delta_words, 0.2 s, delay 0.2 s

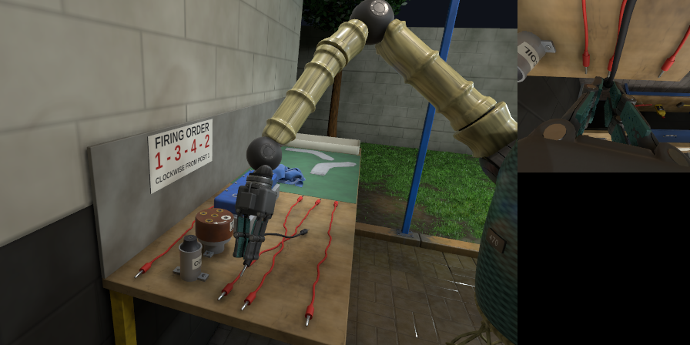R -6 398 645, -13 89 -44, 86 -13 -50, 15. Camera 520, 2 31 95, 100 -5 0

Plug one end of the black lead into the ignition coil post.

R left 54 up 41 away 15 tipaway 17 cw 6 tipright 12 close 15
